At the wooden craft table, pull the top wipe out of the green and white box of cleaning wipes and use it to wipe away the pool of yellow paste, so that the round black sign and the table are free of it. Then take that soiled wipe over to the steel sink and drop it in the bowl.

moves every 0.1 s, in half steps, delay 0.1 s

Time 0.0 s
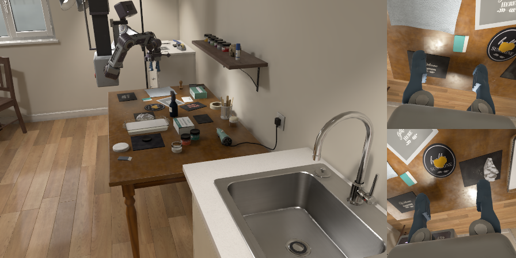C525 R432647829500600500522500402072e386589795 L412666907500600500522500402072e361590935

hold
B501500497
B502501489
B504502477
B507504464
B509504452
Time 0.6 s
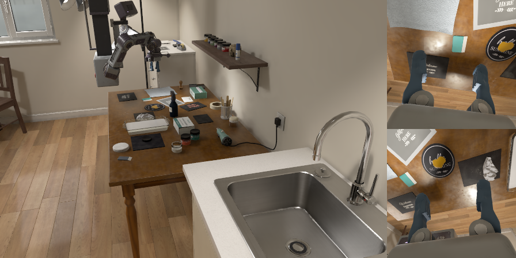C525 R432648827500600500519500402072e385589794 L413666906500600500519500402072e364590935

B511505442
B513506434
B514507428
B515507422
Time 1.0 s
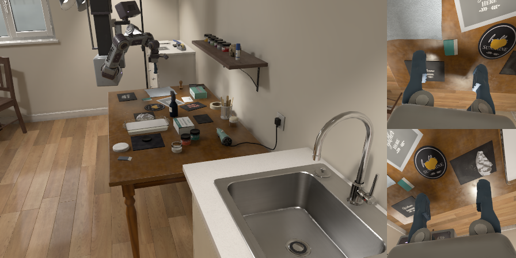C525 R429648814500600500503500400072e377590790 L423666895500600500503500400072e378590932

B516506418
B517506417
B517507417
B516507419
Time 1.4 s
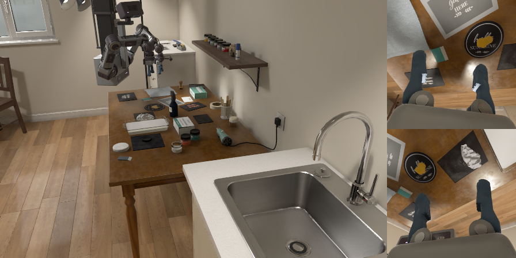C525 R422648797500600500481500402072e366590785 L434666877500600500481500402072e399590923

B515506423
B514506429
B512506437
B510505445
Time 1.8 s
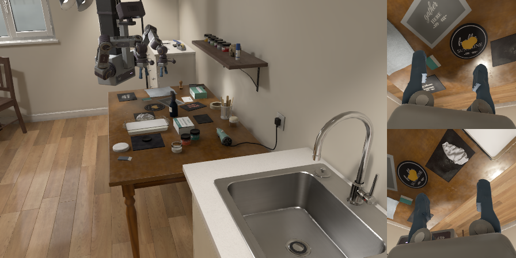C525 R411647783500600500460500409072e354590783 L441666858500600500460500409072e416590910

B508504456
B506503467
B504502479
hold
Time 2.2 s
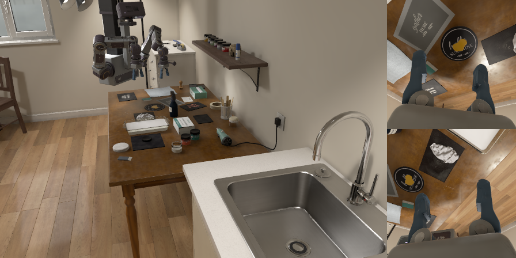C525 R403647775500600500448500415072e346590783 L443666846500600500448500415072e425590901

hold
hold
hold
hold
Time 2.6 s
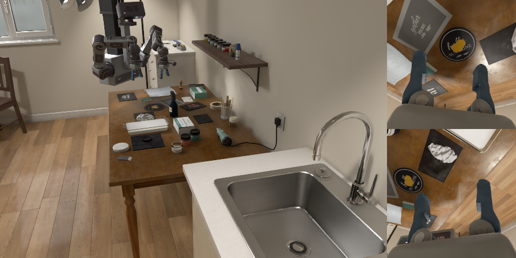C525 R402648775500600500447500416072e345589783 L443666845500600500447500415072e426590900

L518510520500506500497
L540522542500514500492
L565534567500522500500
L581542585500528500492
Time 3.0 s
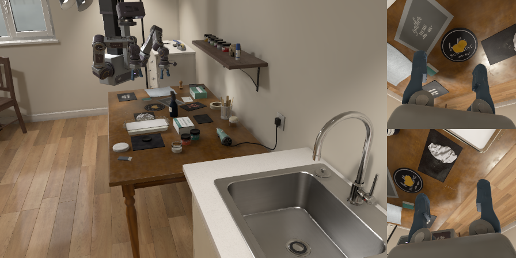C525 R402647775500600500447500416072e346589783 L444667847500600500445500417067e427590901

L587546595500530500500
L591548599500532500494
L593548601500532498500
L595550601500534498494
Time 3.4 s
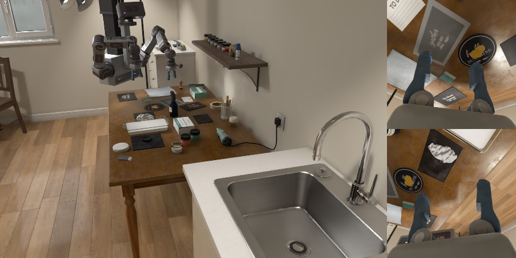C525 R402647775500600500446500416072e345589783 L457673860499600500433499426055e431592909

L595550601500534498500
L595552601502534498494
L595554599502536498500
L593556599502536498495
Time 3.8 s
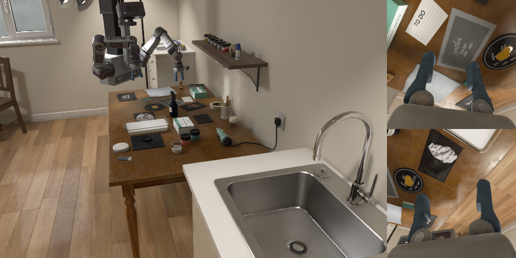C525 R402647775500600500446500416072e345589783 L471681875499600499421499439045e435595914

L593558599500534498500
L593562599500532498495
L593564597500530498500
L593566597502530498494
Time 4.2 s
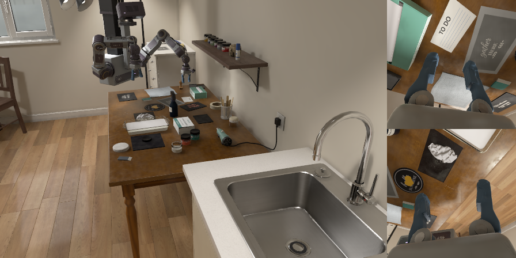C525 R402647775500600500446500416072e345589783 L485690889499600499411499454036e440601916

L591568595502532498500
L587568593502532498497
L575560579500528496500
L561546563500522496500
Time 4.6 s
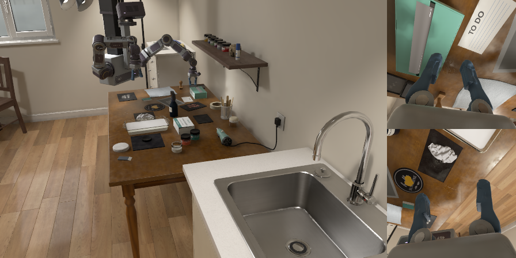C525 R402647775500600500446500416072e345589783 L498700904499600500405499469028e448610916

L538530542
hold
hold
hold
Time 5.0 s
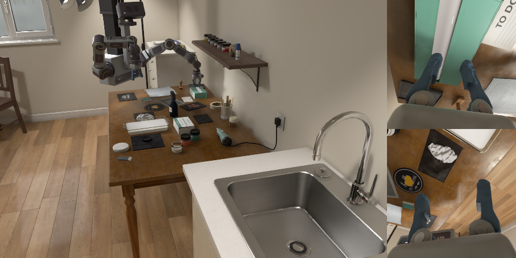C525 R402647775500600500446500416072e345589783 L505706912500600500403500478028e451618917

hold
hold
hold
L502504500
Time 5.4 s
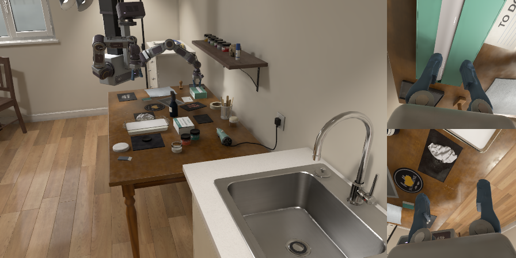C525 R402648775500600500446500416072e346589783 L506706912500600500402500478028e451618917

L502508502
L500512504
L500514504
L500514504
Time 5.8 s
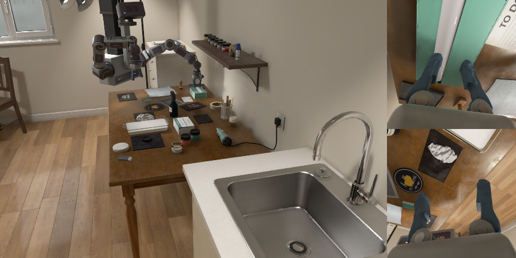C525 R402648775500600500446500416072e345589783 L506707912500600500402500478028e452618917

L500514504
L500514504
L500514504
L500516502
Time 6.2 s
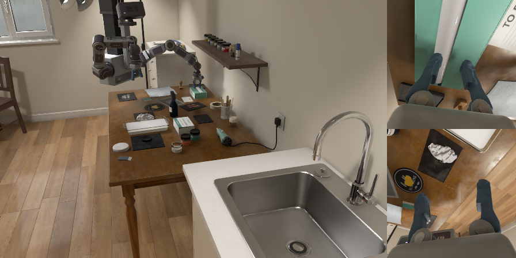C525 R402647775500600500446500416072e345589783 L506709913500600500402500478028e452620917

L500516502
L500516500
L500516500
L500514500
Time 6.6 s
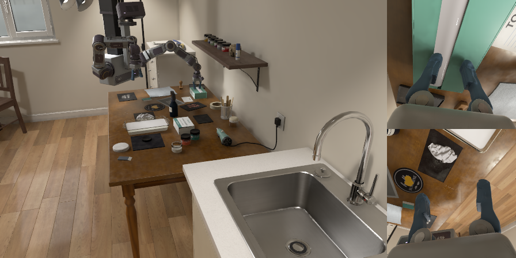C525 R402648775500600500446500416072e345589783 L506711913500600500402500478028e453621917

L500516500
L498500500
hold
L498500500
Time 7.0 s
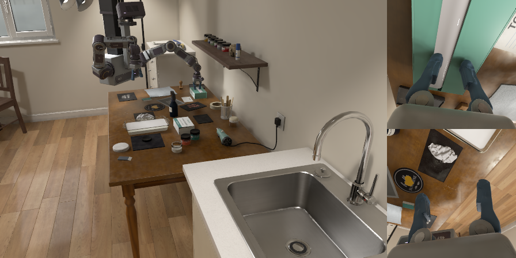C525 R402648775500600500446500416072e345589783 L506712913501600500402501478027e453622917

hold
hold
hold
L500500500500502502500
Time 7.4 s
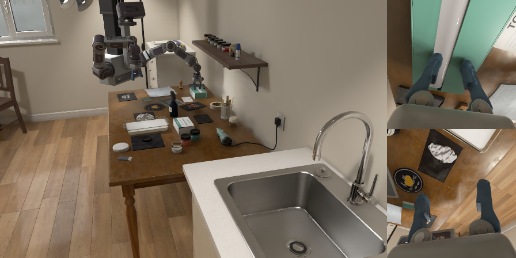C525 R402648775500600500446500416072e345590783 L506712913501600500402501478028e453622917

L502502500
L506502502
L512502504
L520502506
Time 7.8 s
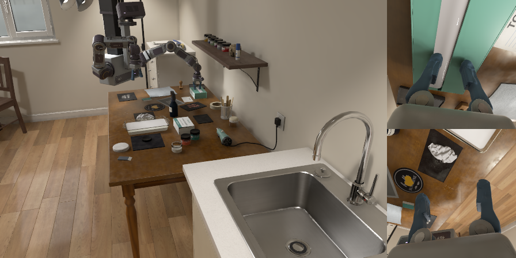C525 R402647775500600500446500416072e345589783 L506712913500600500402500479028e453622917

L526502506
L532502506
L532502506
L530502506500500500472
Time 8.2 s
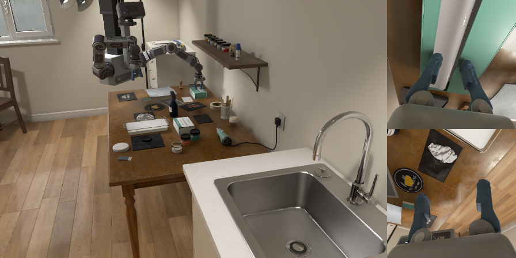C525 R402648775500600500446500416072e346589783 L509712914500600500402500479028e454625916

hold
hold
hold
hold
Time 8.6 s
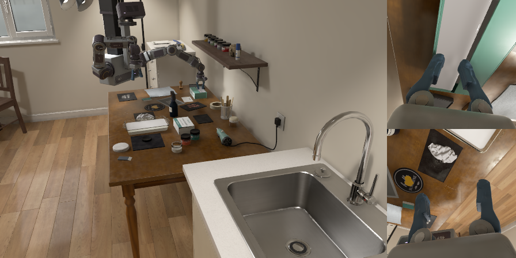C525 R402648775500600500446500416072e346589783 L513712915499600500402499479019e455629915

hold
hold
L500502500
hold
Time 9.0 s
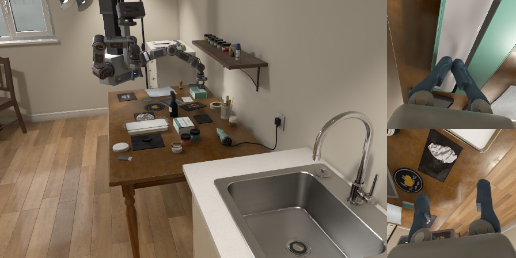C525 R402647775500600500446500416072e345589783 L513712915500600500402500479000e455629915

hold
hold
L498496500500500500528
L496494500500498500500
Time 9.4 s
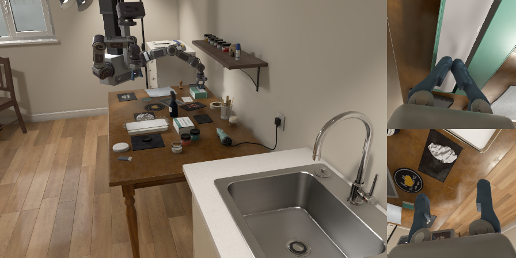C525 R402647775500600500446500416072e345589783 L513712915500600500402500479000e455629915

L494494500
L494496498
hold
L496500500
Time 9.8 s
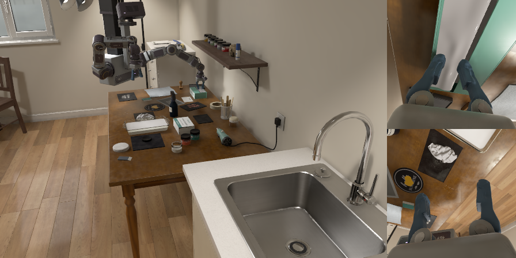C525 R402648775500600500446500416072e345589783 L512712915500600500402500478024e455628915

L498504500
L500506500
L502506500
L506504500
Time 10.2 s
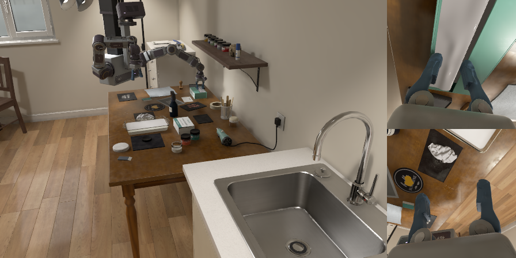C525 R402648775500600500446500416072e345589783 L512712915500600500402500478028e455627915

L508506502
L508506502
hold
L504506502500500500490
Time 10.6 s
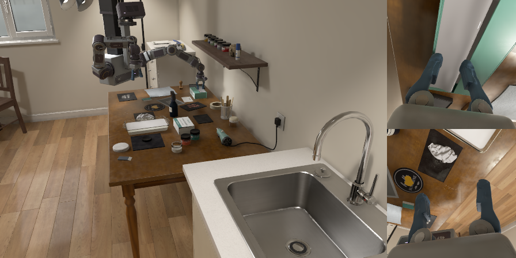C525 R402648775500600500446500416072e345589783 L513712915500600500402500478027e455628915

L502506500500500500490
L500506500500500500490
L500506500
L498506500500500500490
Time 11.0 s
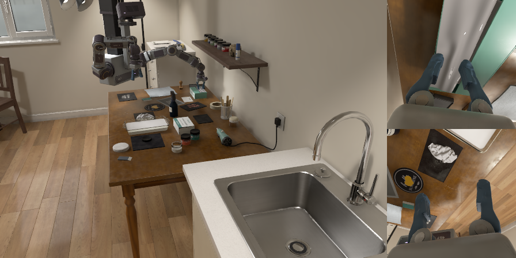C525 R402648775500600500446500416072e345590783 L514712915500600500402500478022e455629915

L498506500500500500491
L498504500500500500494
hold
L498502502500500500495
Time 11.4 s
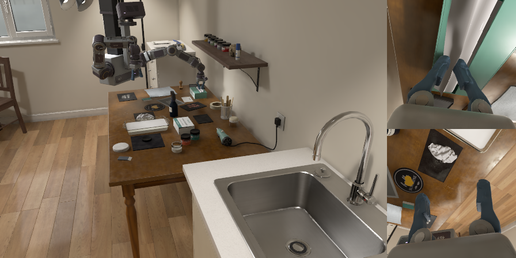C525 R402648775500600500446500416072e345589783 L514712915500600500402500478004e456629915

hold
L500502502
hold
L500502500
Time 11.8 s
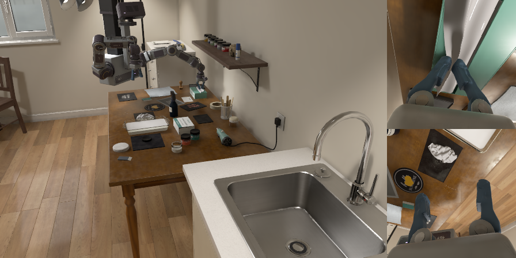C525 R402647775500600500446500416072e345589783 L514712915500600500402500478002e455629915

hold
hold
L500504500
hold
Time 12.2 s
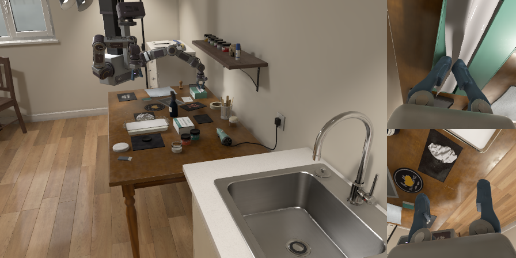C525 R402647775500600500446500416072e345589783 L514712915500600500402500478002e455629915

L500506500
hold
hold
hold
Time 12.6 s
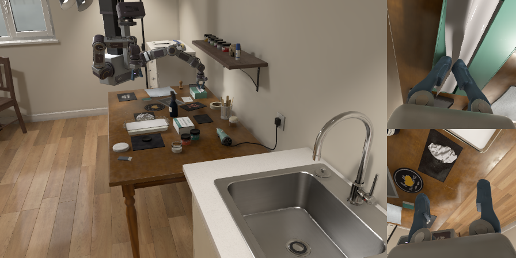C525 R402647775500600500446500416072e346589783 L514712915500600500402500478002e456629915

hold
L486488498
L472470494
L450446488
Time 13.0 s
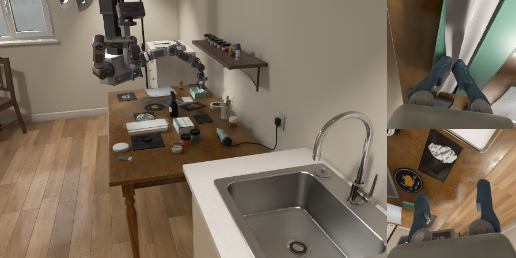C525 R402648775500600500446500416072e346590783 L513712915500600500402500478002e455629915

L434428483
L418424475500500502500
L408426469
L400434465
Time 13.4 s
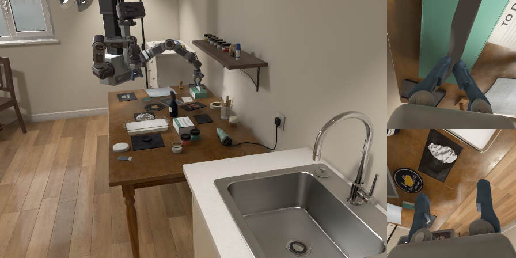C525 R402647775500600500446500416072e346589783 L505704913501600500402501478002e450616917

L398440461
L396444459
L398444455e436436521
L402440453
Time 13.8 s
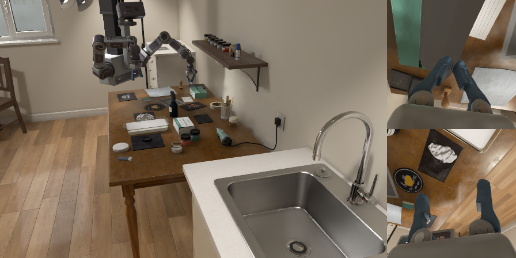C525 R402648775500600500446500416072e346589783 L490694907501600500403501478002e441602920

L406436451
L410430451
L414428451
L424434455
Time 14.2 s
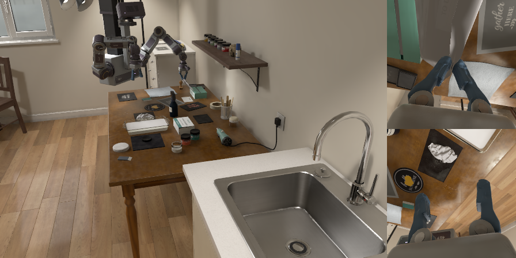C525 R402648775500600500446500416072e346590783 L476685900501600500403500478002e431593923

L436444463
L456462474500502502500
hold
hold
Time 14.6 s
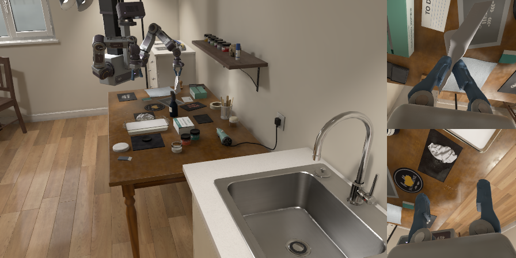C525 R402647775500600500446500416072e346590783 L466676894500600500402500478002e422588924

hold
hold
hold
hold
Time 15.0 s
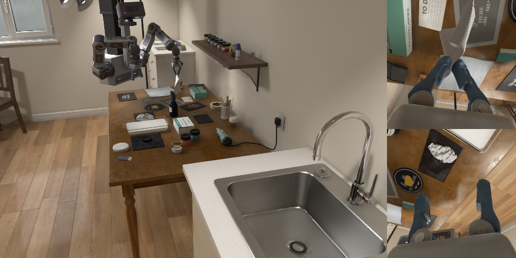C525 R402647775500600500446500416072e346590783 L464675893500600500402500479002e421587924

hold
L484504482
L468508460
L445514435
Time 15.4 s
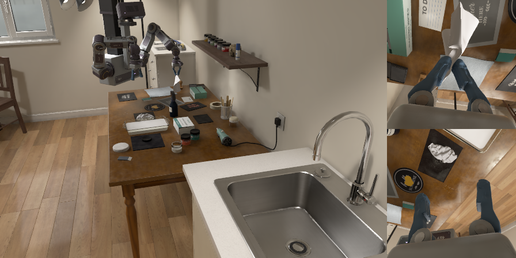C525 R402648775500600500446500416072e346590783 L464675892500600500402500479002e421587924

L429520415
L419522403
L413522397
L411522397
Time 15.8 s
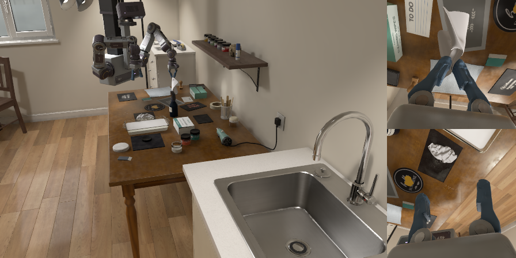C525 R402648775500600500446500416072e346590784 L455677881500600500402500479002e421587919

L411524395
L411526395
L409530397
L409542403e509516410
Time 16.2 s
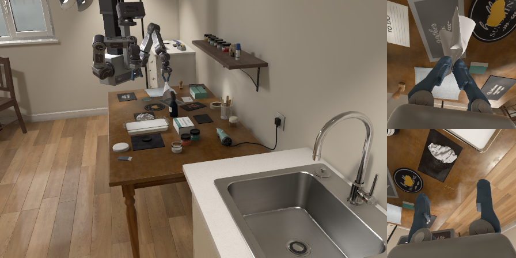C525 R402648775500600500446500416072e346590784 L443681866500600501402501479002e421586909

L411558413e511524402
L417578427e517536396
L423596441e517548392
L430610455
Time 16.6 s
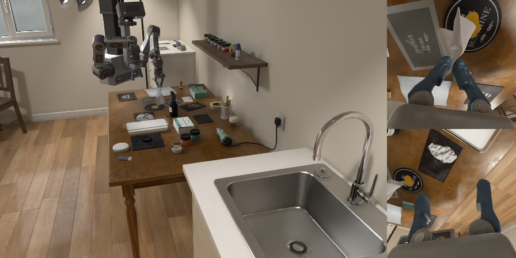C525 R402647775500600500446500416072e346589783 L430688852500600501402500478002e423589894

L438618467498498500500
L446624475
L454624480
L464608486498500500500
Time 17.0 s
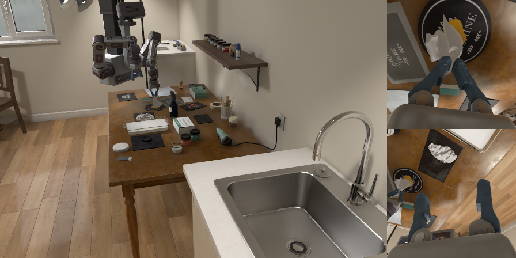C525 R402648775500600500446500416072e346589783 L420705846500600501402500478002e425598878

L476584490
L486552494
hold
hold
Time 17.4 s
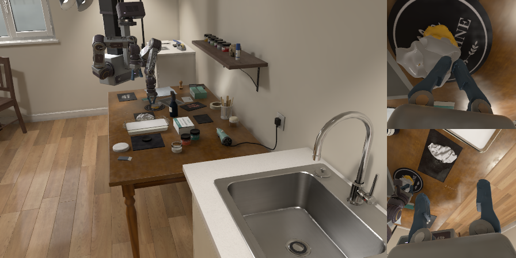C525 R402647775500600500446500416072e346589783 L416720844500600500402500478002e426609867

hold
L500502500
hold
hold
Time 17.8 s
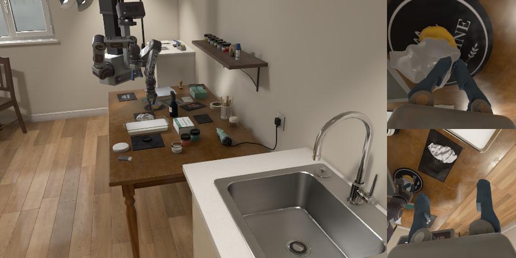C525 R402648775500600500446500416072e346589783 L415721844500600500402500478002e426610866

hold
hold
hold
hold
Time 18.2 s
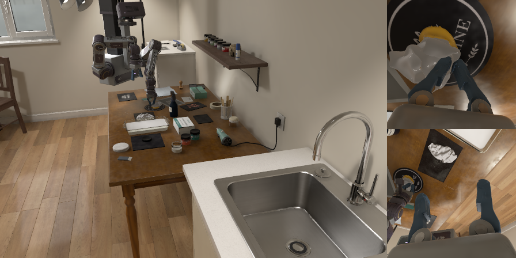C525 R402648775500600500446500416072e346589783 L415721844500600500402500478002e426611866

L494502502e506506500
L488506502e508510498
L482508498e510516496
L480510494e506518492
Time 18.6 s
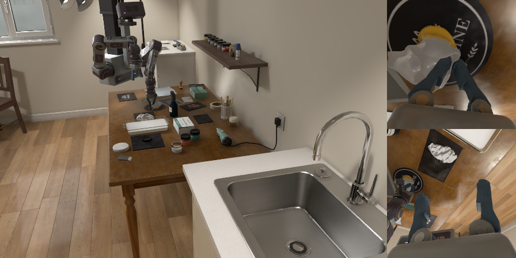C525 R402647775500600500446500416072e345589783 L415721844500600500402500478002e427611866

L486510490e506518492
L496510488
L506506492
L512504498
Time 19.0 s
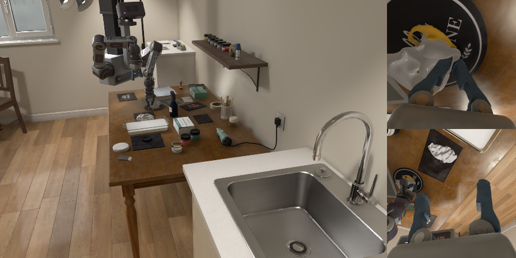C525 R402647775500600500446500416072e346589783 L412723843500600500402500478002e428614865

L512502504
L510500510
L502500512
L496500512
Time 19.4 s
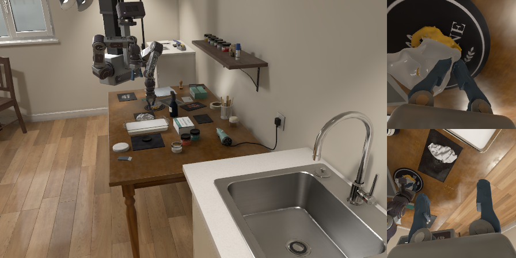C525 R402648775500600500446500416072e345589783 L414723843500600500402500478002e429614866

L490500508
L488500502
L488500496
L492500492
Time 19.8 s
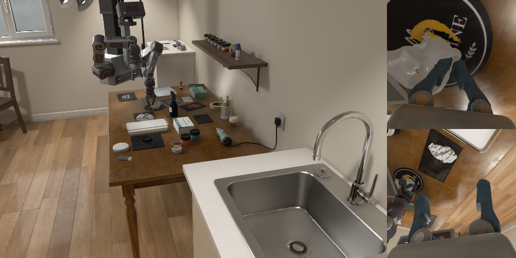C525 R402648775500600500446500416072e345589783 L413723844500600500402500478002e429614866

L498500488
L504500488
hold
L504500494
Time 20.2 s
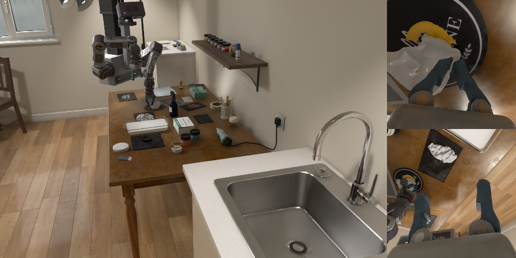C525 R402648775500600500446500416072e345589783 L412723843500600500402500478002e428614865

hold
hold
hold
hold
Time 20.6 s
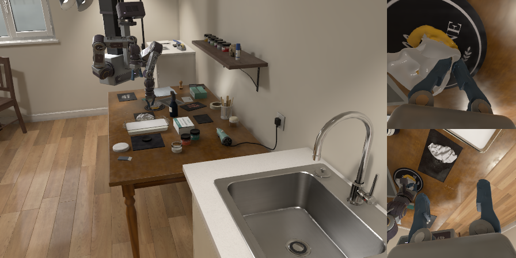C525 R402648775500600500446500416072e345589783 L413723842500600500402500478002e428614865

hold
L504502500
L506506500
L510506504
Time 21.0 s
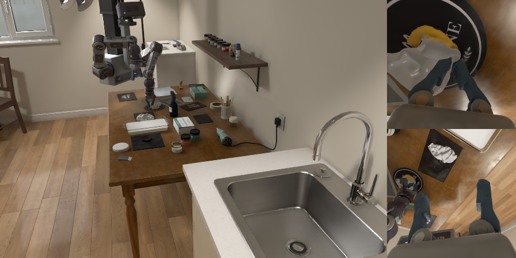C525 R402648775500600500446500416072e345589783 L413723842500600500402500478002e428614865

L510506506
L508504510
L504504514
L498502516
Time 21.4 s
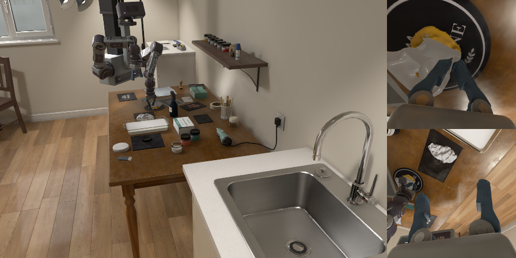C525 R402647775500600500446500416072e345589783 L414724843500600500402500478002e429614865

L492502516
L486502512
L484502506
L482502498
